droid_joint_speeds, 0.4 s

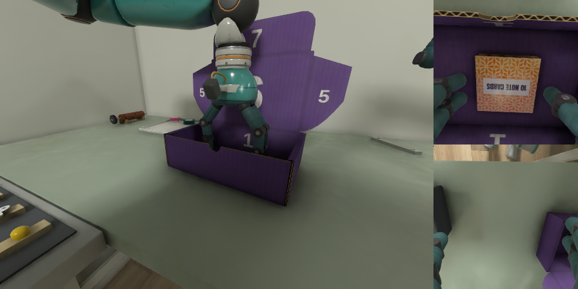R joints 126 56 -76 118 111 -79 -25, 386 -18 974, -4 17 -98, -41 90 17, 126, tips 0 -75 145, 12 74 147, -12 73 147. L joints 87 88 -64 129 90 -81 -14, 399 271 838, 0 0 -100, -23 97 0, 87, tips 0 52 146, 12 -52 146, -12 -52 147. Torso joints 395. Base. Head 46 20. Camera 162 67 961, 65 67 -34, 72 -70 0

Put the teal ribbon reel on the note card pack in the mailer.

[0.00, 0.00, 0.00, 0.00, 0.00, 0.00, 0.00, 0.00, 0.000, 0.000, 0.000, 0.000, 0.000, 0.000, 0.000, 0.000, 0.000, 0.16, 0.36, 0.25, -0.06, 0.45, -0.20, -0.40, 0.31, 0.000, 0.000, 0.000, 0.000, 0.000, 0.000, 0.000, 0.002, -0.001, 0.000, 0.000, 0.000, 0.000, 0.00, 0.00]
